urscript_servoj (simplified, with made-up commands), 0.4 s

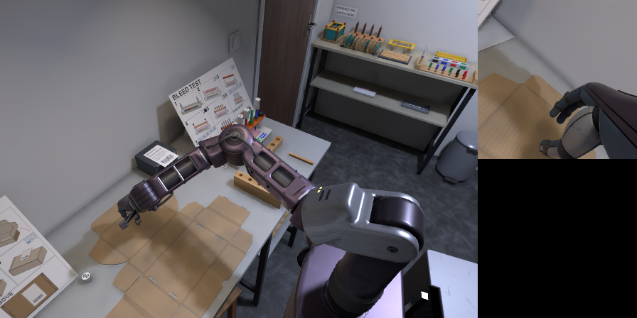R joints 101 33 -116 88 -120 61 -96, 617 -155 97, 1 -1 -100, 96 -28 1, 31, tips 12 17 105, 20 61 105, 5 61 105, -8 34 56, -18 33 50. Torso joints 710. Base. Camera 155 226 843, 23 -69 -69, -94 -34 3
servoj([1.7552, 0.5814, -2.0296, 1.5345, -2.0947, 1.0627, -1.6705])
rq_move(158)
set_thumb([0.012, 0.017, 0.105])
set_index([0.020, 0.061, 0.105])
set_middle([0.005, 0.061, 0.105])
set_ring([-0.008, 0.034, 0.056])
set_little([-0.018, 0.033, 0.050])
set_torso([0.710])
set_base([0.000, 0.000, 0.0000])

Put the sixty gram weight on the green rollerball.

servoj([1.6473, 0.2903, -1.9825, 1.2494, -2.0614, 1.0281, -1.7178])
set_thumb([0.013, 0.017, 0.105])
set_middle([0.006, 0.061, 0.105])
set_little([-0.017, 0.033, 0.050])
